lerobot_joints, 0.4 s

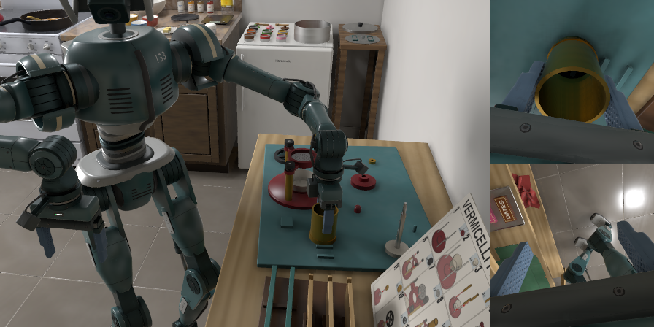R joints 109 68 -109 115 -85 86 -88, 404 -312 1014, 0 -1 -100, -72 -69 1, 96. L joints 67 35 -66 76 -111 95 -89, 550 231 916, 0 0 -100, 82 -58 0, 62. Torso joints 430. Base. Camera 1151 -480 1608, -68 53 -50, 62 78 -1
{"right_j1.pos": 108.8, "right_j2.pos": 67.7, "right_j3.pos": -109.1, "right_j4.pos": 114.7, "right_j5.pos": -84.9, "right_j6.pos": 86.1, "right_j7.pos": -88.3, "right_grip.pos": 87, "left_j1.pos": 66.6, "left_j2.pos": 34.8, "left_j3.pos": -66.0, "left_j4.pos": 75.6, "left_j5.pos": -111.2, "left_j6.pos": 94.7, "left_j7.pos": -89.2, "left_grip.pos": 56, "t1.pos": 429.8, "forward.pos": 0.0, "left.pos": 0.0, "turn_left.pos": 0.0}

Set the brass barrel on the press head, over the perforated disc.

{"right_j1.pos": 108.8, "right_j2.pos": 67.8, "right_j3.pos": -109.1, "right_j4.pos": 114.7, "right_j5.pos": -84.9, "right_j6.pos": 86.1, "right_j7.pos": -88.3, "right_grip.pos": 87, "left_j1.pos": 69.1, "left_j2.pos": 35.9, "left_j3.pos": -63.8, "left_j4.pos": 78.4, "left_j5.pos": -109.5, "left_j6.pos": 99.6, "left_j7.pos": -77.3, "left_grip.pos": 47, "t1.pos": 429.9, "forward.pos": 0.0, "left.pos": 0.0, "turn_left.pos": 0.0}
